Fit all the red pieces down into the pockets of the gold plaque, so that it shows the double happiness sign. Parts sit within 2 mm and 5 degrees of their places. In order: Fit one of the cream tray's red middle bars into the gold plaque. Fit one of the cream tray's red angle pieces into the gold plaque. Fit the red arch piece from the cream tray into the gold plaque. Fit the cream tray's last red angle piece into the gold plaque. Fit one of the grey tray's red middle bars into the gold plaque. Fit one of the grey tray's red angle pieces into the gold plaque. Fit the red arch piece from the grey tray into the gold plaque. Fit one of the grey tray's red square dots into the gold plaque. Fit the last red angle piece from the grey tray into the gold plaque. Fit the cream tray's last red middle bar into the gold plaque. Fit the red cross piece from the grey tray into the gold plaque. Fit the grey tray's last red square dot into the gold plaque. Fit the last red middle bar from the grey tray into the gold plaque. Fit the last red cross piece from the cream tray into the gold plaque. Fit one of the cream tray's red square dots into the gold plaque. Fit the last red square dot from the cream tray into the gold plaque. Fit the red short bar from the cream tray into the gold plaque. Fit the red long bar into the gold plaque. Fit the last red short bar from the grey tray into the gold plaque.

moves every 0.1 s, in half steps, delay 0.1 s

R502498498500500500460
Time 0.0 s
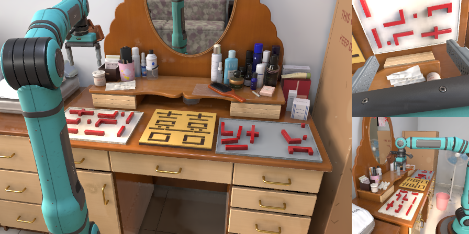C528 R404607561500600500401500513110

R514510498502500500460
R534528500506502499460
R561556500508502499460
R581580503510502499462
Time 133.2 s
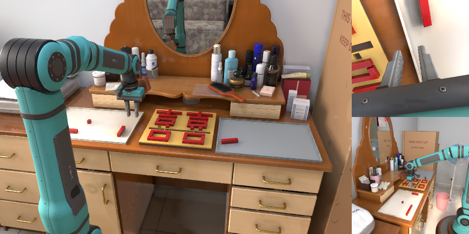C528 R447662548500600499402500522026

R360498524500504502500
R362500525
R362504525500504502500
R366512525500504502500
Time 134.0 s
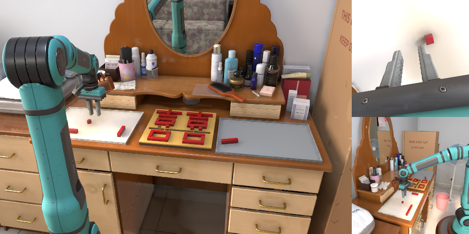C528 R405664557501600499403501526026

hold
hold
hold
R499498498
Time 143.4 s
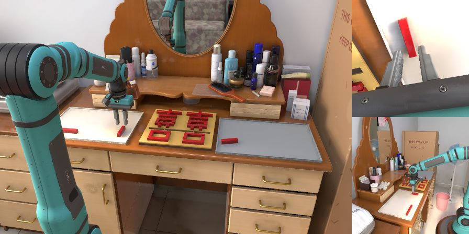C528 R438667539500600500402500522026

hold
R500500498
hold
hold
hold
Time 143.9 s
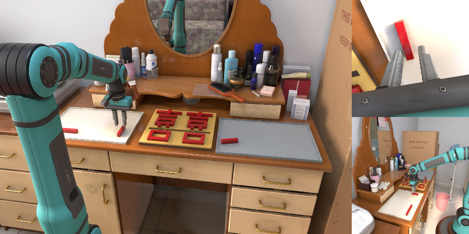C528 R437668539500600500402500522026

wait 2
R505502497500496500500
R509506496500494500500
R509516496500494500500
R505524497
R502526498
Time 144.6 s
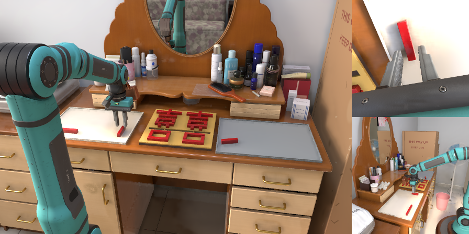C528 R439669539500600500402500519026

R500522498
hold
R500504498
hold
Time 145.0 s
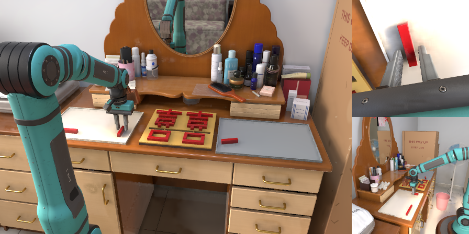C528 R439673539500600500402500519026

R500498498500500500474
hold
hold
hold
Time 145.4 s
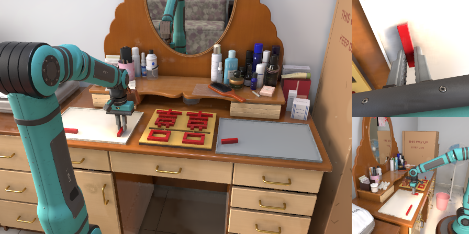C528 R439673538500600500402500519013

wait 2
R500476498
R502456500500496500500
R514444499500480500500
R530448498500462500500
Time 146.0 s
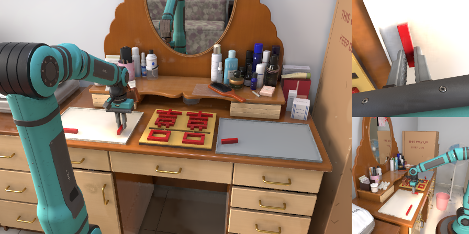C528 R439669539500600500402500518013

R548462498500440500500
R560472500500424500500
R568480501500414500500
R570488501500410500500
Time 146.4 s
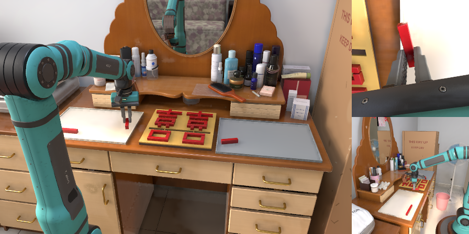C528 R446663539499600500401499484013

R572492500500408498500
R573496499501408498500
R572500499501408498500
R573504500500408500500
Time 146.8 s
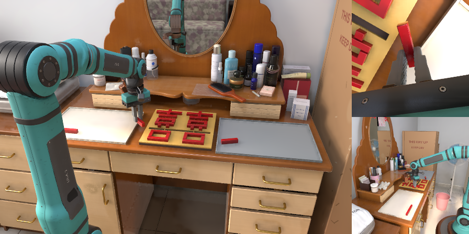C528 R458662539500600500422500438013

R571508499500408500500
R565512499500410500500
R552516499500424500500
R535518499499442498500
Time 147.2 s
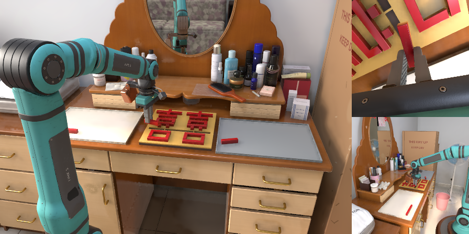C528 R469664539499600500462500407013

R519512500499466498500
R508506498
hold
hold
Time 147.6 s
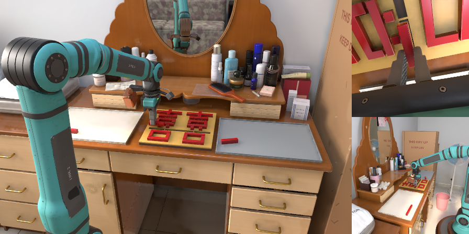C528 R473666539500600500481500402013

hold
R498508500
R498518500
R498524500500498500500
R500524498
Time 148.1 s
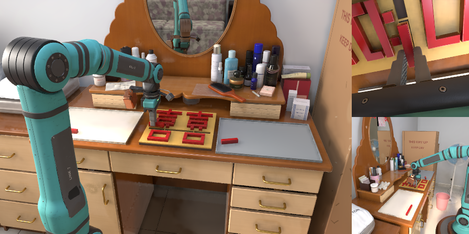C528 R473668539500600500481500402013

R500520498
R500520498
hold
hold
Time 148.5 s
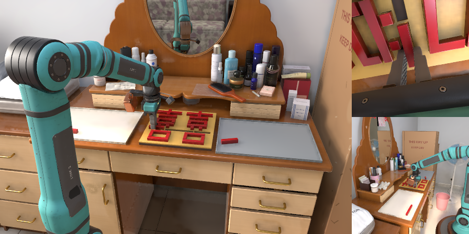C528 R473672539500600500482500402013

hold
R500502498500500500513
R500500498
hold
hold
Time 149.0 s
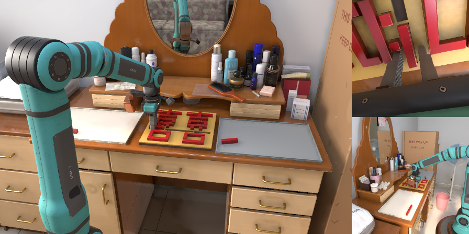C528 R473672539500600500482500402026

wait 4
R498496498
hold
hold
R498480498
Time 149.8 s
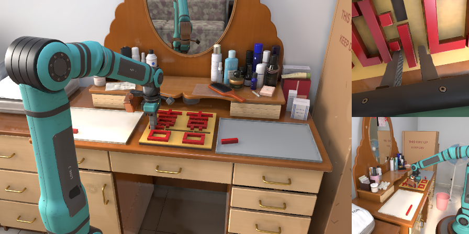C528 R473672539500600500482500402026

R494462499
R463446498
R429444499
R390454500
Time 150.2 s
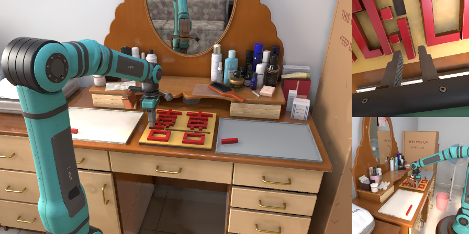C528 R470666539500600500482500402026

R368470499
R356484499
R351494498
R351498498
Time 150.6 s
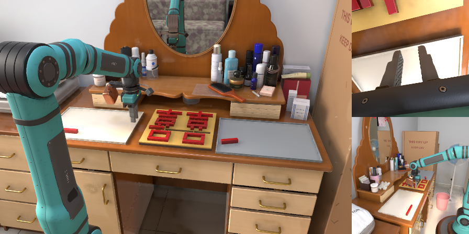C528 R450662539501600500482500402026

R351500498
R349498498
R349498498
R349498498
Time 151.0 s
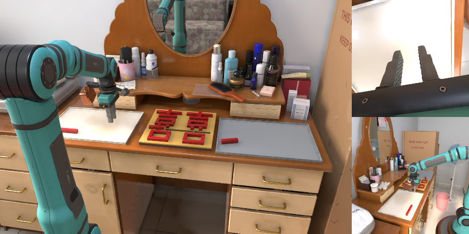C528 R426662539501600499482500402026

R349500498
R349502498
R351504498
R356510499
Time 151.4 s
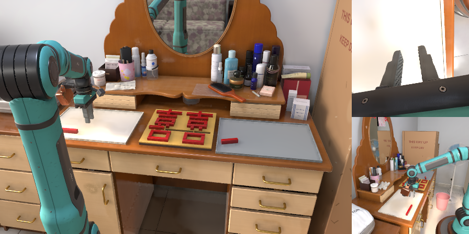C528 R402662539501600500482500402026

R364518500
R390528499
R420532498
R455526498
